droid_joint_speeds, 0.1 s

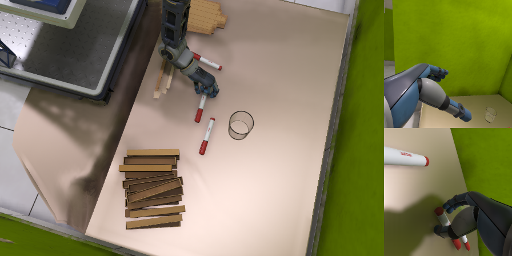R joints -8 86 -9 100 18 -49 -12, 698 -195 14, 12 -34 -93, 99 1 12, 37, tips 10 15 104, 20 64 105, 5 64 105, -9 34 55. L joints 36 25 -5 137 101 78 -101, 595 197 485, 29 -85 -43, -95 -19 -26, 81, tips 13 10 103, 18 -89 104, 3 -89 105, -11 -90 102. Torso joints 193. Camera 800 -653 1091, -10 28 -95, 96 28 -2

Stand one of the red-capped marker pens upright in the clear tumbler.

[0.00, 0.00, 0.00, 0.00, 0.00, 0.00, 0.00, 1.00, 0.013, 0.096, -0.042, -0.005, -0.049, -0.016, 0.000, -0.048, -0.016, 0.000, 0.000, 0.000, 0.00, 0.00, 0.00, 0.00, 0.00, 0.00, 0.00, 0.00, 0.000, 0.000, 0.000, 0.000, 0.000, 0.000, 0.000, 0.000, 0.000, 0.000, 0.000, 0.000, 0.000]
